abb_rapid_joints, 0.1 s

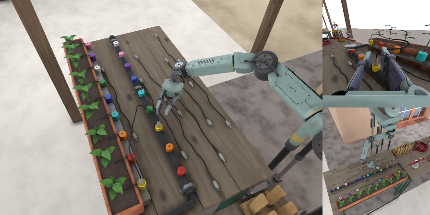R joints 94 99 -125 61 -153 -86 65, 634 -432 106, 71 70 -2, 70 -71 0, 24. Torso joints 611. Base. Camera 886 98 841, -26 -57 -78, -91 42 0
MoveAbsJ [94.0,99.2,-124.8,61.4,-152.6,-85.9,65.3], vmax, fine, tool0;
g_MoveTo 24.4;
Set_torso [611.3];
Set_base [0.0,0.0,0.0];

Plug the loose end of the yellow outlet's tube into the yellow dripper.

MoveAbsJ [93.9,98.9,-124.9,61.3,-152.7,-85.8,65.1], vmax, fine, tool0;
Set_base [0.0,-0.1,0.0];
